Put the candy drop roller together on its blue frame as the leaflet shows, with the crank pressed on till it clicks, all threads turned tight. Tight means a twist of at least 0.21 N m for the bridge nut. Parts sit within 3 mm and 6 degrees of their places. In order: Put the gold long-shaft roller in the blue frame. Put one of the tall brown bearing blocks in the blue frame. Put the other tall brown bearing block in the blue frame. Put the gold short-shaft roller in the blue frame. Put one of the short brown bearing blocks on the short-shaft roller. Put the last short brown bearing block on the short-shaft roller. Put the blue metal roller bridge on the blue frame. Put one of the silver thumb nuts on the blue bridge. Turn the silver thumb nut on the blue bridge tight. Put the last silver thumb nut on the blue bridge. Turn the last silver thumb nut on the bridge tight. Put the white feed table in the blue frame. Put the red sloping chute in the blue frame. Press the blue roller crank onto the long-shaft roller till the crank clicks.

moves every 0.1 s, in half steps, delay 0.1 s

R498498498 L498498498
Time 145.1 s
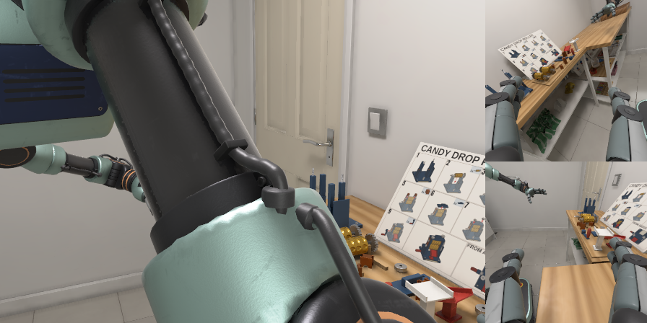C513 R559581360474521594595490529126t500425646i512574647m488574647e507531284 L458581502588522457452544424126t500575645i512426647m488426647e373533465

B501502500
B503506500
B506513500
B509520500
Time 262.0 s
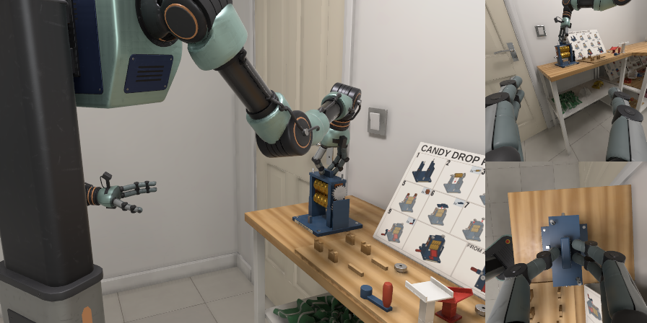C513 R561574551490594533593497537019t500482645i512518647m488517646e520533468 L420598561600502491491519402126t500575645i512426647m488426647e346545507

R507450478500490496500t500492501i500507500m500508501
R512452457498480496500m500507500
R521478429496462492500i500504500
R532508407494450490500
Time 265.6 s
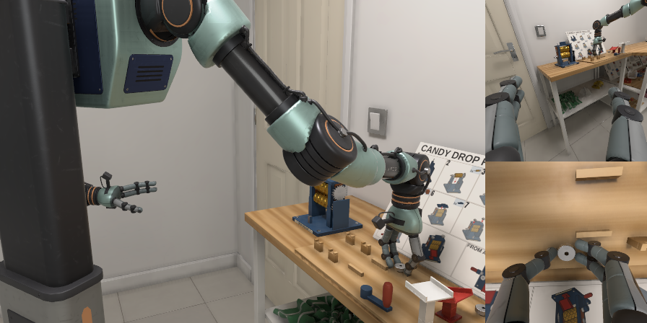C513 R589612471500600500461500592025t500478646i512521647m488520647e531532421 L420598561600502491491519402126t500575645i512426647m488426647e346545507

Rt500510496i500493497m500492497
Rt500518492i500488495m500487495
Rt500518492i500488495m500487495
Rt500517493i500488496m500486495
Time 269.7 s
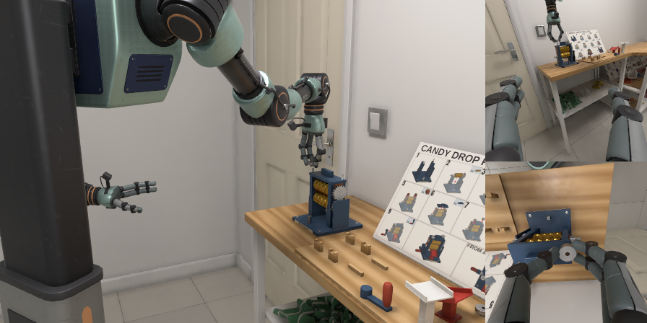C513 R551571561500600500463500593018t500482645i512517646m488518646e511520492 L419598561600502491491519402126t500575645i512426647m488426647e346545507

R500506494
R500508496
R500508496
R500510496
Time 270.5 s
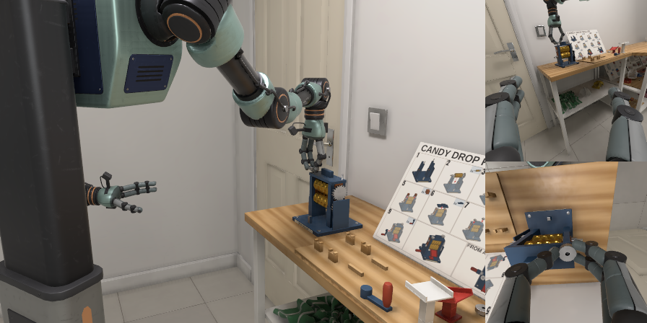C513 R552574560500600500463500593018t500482645i512517646m488518646e511521491 L419598561600502491491519402126t500575645i512426647m488426647e346545507

hold
hold
hold
R500502498
R500504498500506500500
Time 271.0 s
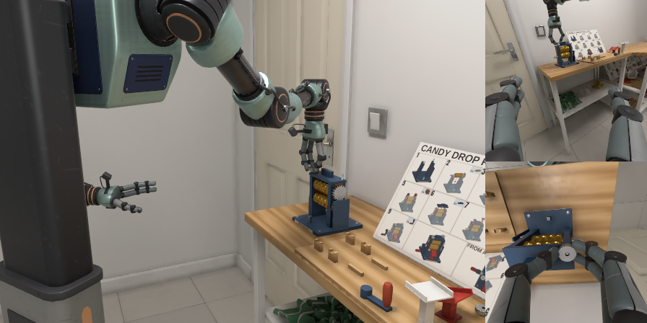C513 R552575560500600500463500593018t500482645i512517645m488517646e511521491 L419598561600502491491519402126t500575645i512426647m488426647e346545507

R500504498500538500500
R500504498500572500500
R500504498500586500500
R500504498500592500500
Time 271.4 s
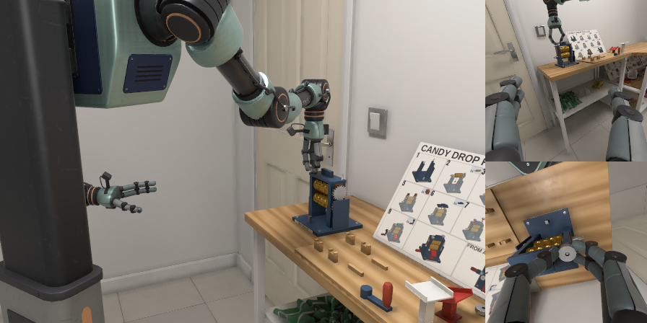C513 R552575560501600500489500599018t500482645i512517645m488517646e511521491 L419598561600502491491519402126t500575645i512426647m488426647e346545507

R500504498500590500500
R500504498500592500500
R500504498500590500500
R500504498500592500500
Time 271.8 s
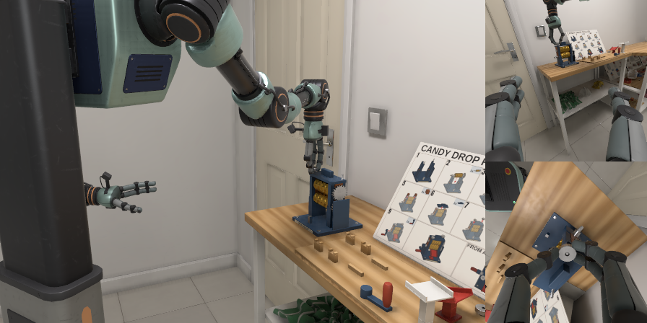C513 R551575560501600500553500585018t500482645i512517645m488517646e511521492 L419598561600502491491519402126t500575645i512426647m488426647e346545507

R500504498500592500500
R500504496500584500500t500513495i500491497m500489496
R500504496500554500500t500504498i500497499m500496499
Rt500499500i500501500m500501500
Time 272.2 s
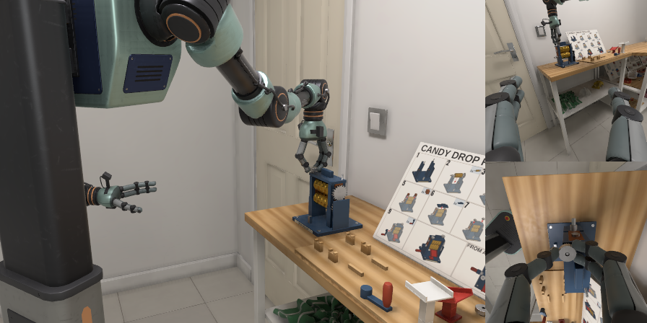C513 R551575561501600500594499534018t500482645i512517645m488517646e511520492 L419598561600502491491519402126t500575645i512426647m488426647e346545507

R500504496500504502500t500498500i500502500m500502500
Rt500498500i500502500m500502500
hold
R500496496i500501500m500501500
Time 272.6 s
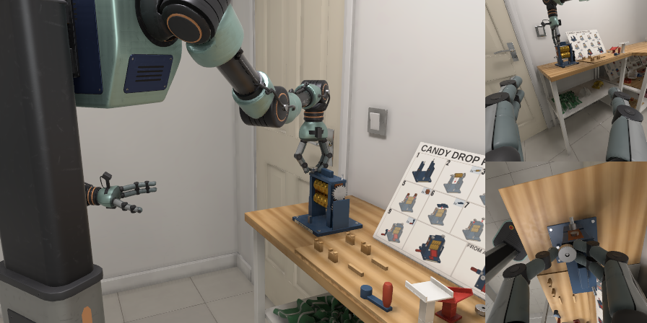C513 R551576561500600500597500526022t500480645i512519646m488519646e511520492 L419598561600502491491519402126t500575645i512426647m488426647e346545507

R498476496
R496460496502492500500t500503501i500498501m500498501
R498468496502454500500m500497501
R500488494500414500500t500504501i500497501
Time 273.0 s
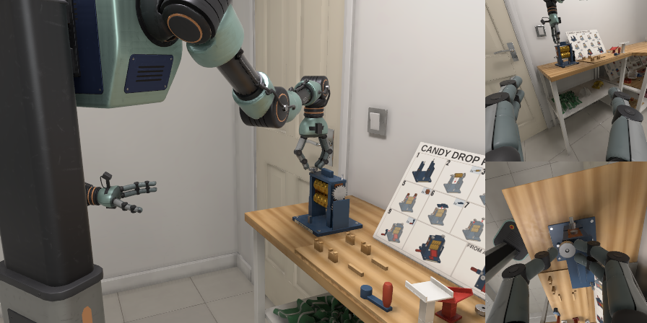C513 R551573561500600500596500526024t500479645i512520646m488520646e511521492 L420598561600502491491519402126t500575645i512426647m488426647e346545507

R502498494498396500500t500505500i500496500m500495500
R502500496498394500500t500506498i500496499m500496499
R502498496500392500500t500517492i500487495m500487495
R502498496500392500500t500504498i500498499m500497499
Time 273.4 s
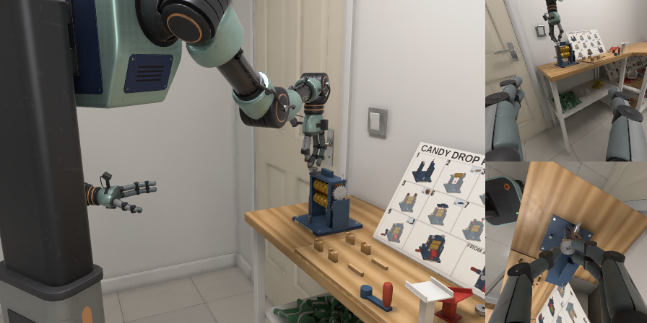C513 R551570560500600500554500584013t500485645i512516646m488515646e511520492 L419598561600502491491519402126t500575645i512426647m488426647e346545507

R502498496500392500500t500508497i500494498m500494498
R502498498500392500500t500495503i500503502m500503502
R502498498500392500500t500493503i500503502m500504502 L500498498
R502498498500392500500
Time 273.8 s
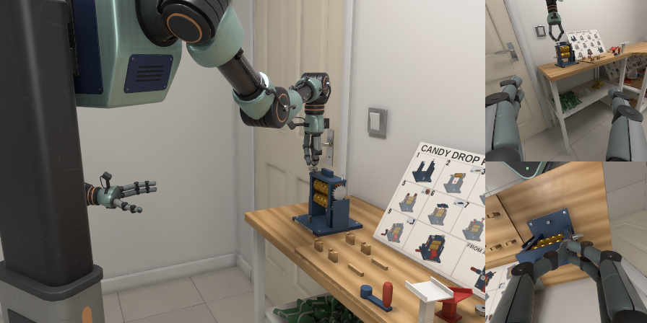C513 R552570560500600500476500597000t500494642i512509644m488509644e511520492 L419598561600502491491519402126t500575645i512426647m488426647e346545507

R502498500500392500500t500495502
R502498500500392500500
R502498500500390500500
R500498498500392500500
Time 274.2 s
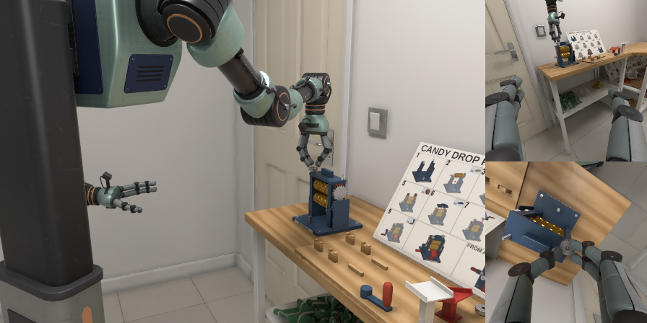C513 R552570560500600500413500549010t500486645i512513646m488513646e512520492 L419598561600502491491519402126t500575645i512426647m488426647e346545507

R500498500500394500500
R500500500500398500500
R500506498500438500500
R498514496500484500500
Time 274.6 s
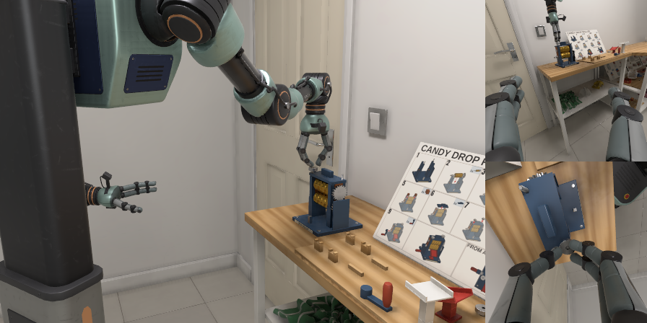C513 R552570561500600500404500473010t500486645i512513646m488513646e512519492 L419598561600502491491519402126t500575645i512426647m488426647e346545507

R500510496500542500500
R500508496500588500500i500501501
R500508496500610500500m500501501
R500508494500614500500i500502501
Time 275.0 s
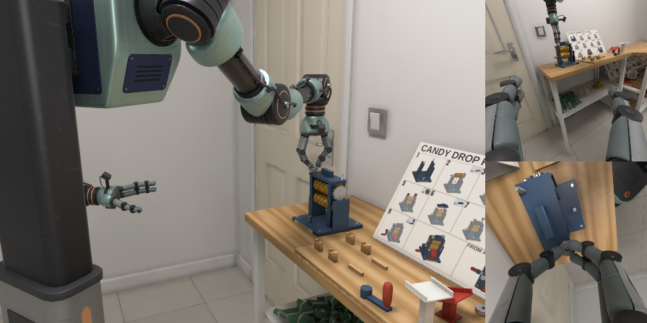C513 R552571561500600500400500494010t500486645i512512646m488513646e512519492 L419598561600502491491519402126t500575645i512426647m488426647e346545507

R500508494500612500500i500503501
R500508494500614500500i500504502m500501502
R500508494500614500500m500502502
R500508494500614500500
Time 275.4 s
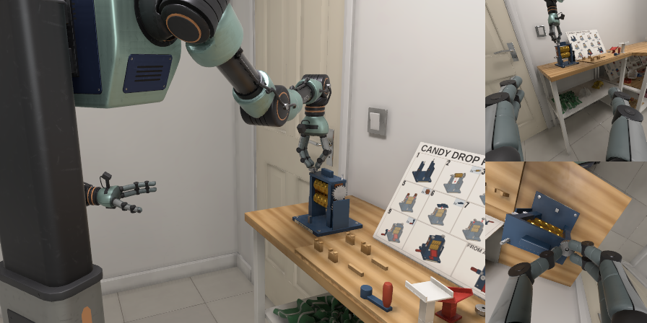C513 R552571560500600500429500570009t500485645i512511645m488512646e512520492 L419598561600502491491519402126t500575645i512426647m488426647e346545507

R498508494500614500500i500505502
R498508496498614500500
R498508496498616502500i500505502
R498508496500614502500m500503502
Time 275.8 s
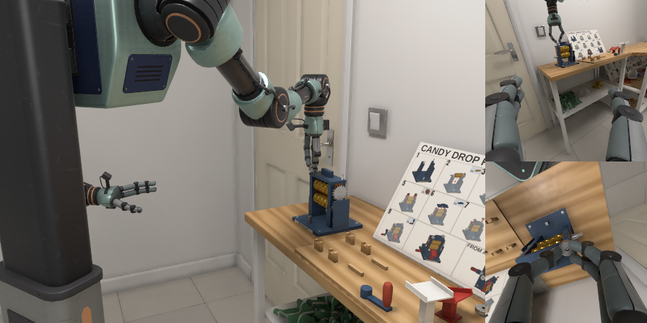C513 R552571560501600500503500600010t500485645i512512646m488513646e511520492 L419598561600502491491519402126t500575645i512426647m488426647e346545507

R498510496500614500500i500506502
R498510496500612500500
R498510496500614502500i500506502
R498510496500614502500m500503502
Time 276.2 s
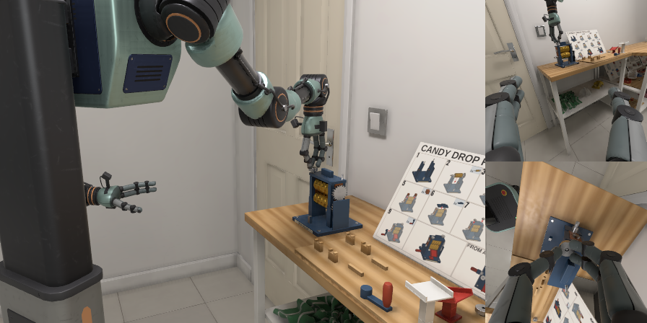C513 R551571561501600501569499572010t500485645i512513646m488513646e511521492 L419598561600502491491519402126t500575645i512426647m488426647e346545507

R498510496498612502500i500505502
R498510496500614502500i500499500m500503502
R498510496500614502500i500496499
R498510496500612502500
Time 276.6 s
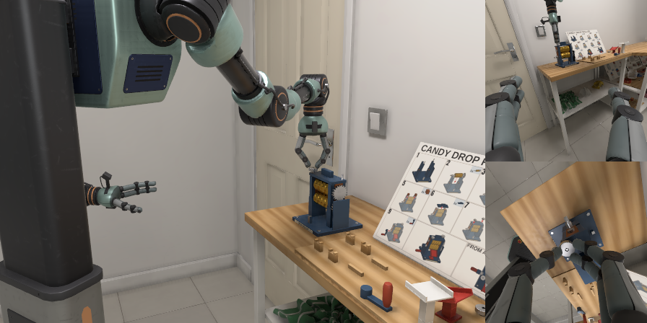C513 R551571561502600500599498487013t500485645i512518648m488513647e511520492 L419598561600502491491519402126t500575645i512426647m488426647e346545507

R498510498500612502500i500497499m500504502
R498510498502614502500
R498510498502614502500
R498510496502612502500
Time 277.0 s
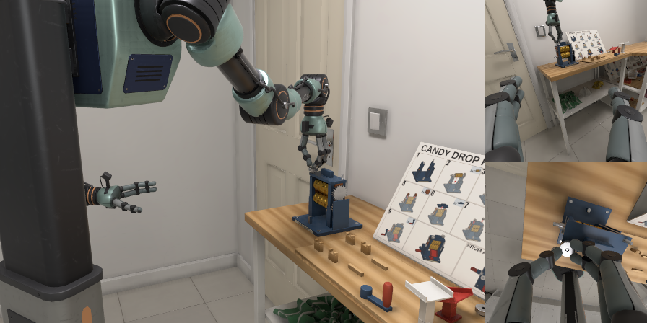C513 R552571561501600500557499418011t500485645i512514647m488514647e511519493 L419598561600502491491519402126t500575645i512426647m488426647e346545507

R500510496500612502500
R500510496500604502500i500499499
R498510498500568500500
R498510498502528500500
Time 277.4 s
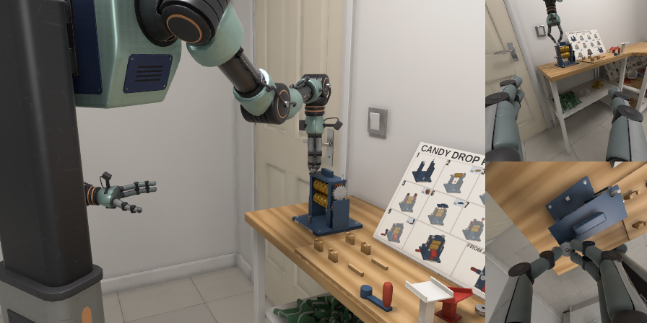C513 R552571561501600500482500402011t500485645i512514647m488514647e512518493 L419598561600502491491519402126t500575645i512426647m488426647e346545507

hold
hold
R498502498
R496494498500494500500m500503501
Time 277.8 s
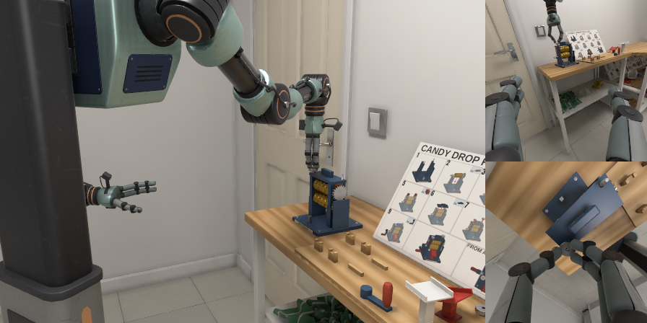C513 R552571561501600500470500405011t500485645i512515647m488514647e512519493 L419598561600502491491519402126t500575645i512426647m488426647e346545507

R496494498500456500500m500503501
R496494496500414500500m500501500
R496494494500394500500m500498499
R496496496500390500500
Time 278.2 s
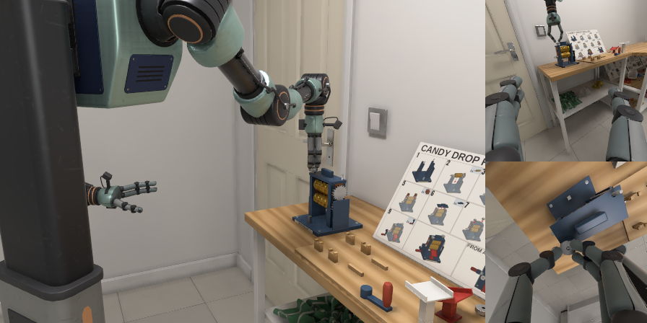C513 R552571562500600500503500400012t500485645i512514646m488516648e511519492 L420598561600502491491519402126t500575645i512426647m488426647e346545507

R498498496500390500500
R498500498500388500500
R500500496500388500500
R498498494500390500500
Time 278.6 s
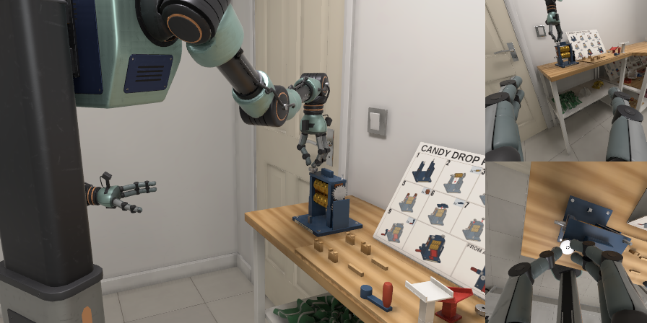C513 R551571561500600500576500435011t500485645i512514646m488515647e511520492 L419598561600502491491519402126t500575645i512426647m488426647e346545507

R500498494500392500500
R500498494500390500500
R500498494500392500500
R500498494500390500500
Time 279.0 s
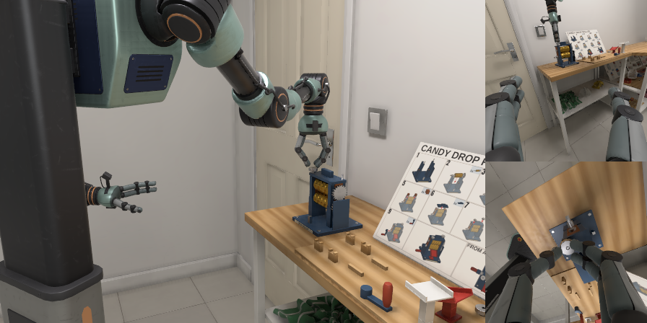C513 R551571561500600500599500512011t500485645i512514646m488514647e511520492 L419598561600502491491519402126t500575645i512426647m488426647e346545507

R502498496498390500500
R502498496498390500500
R502498496500388500500
R502498496500390500500
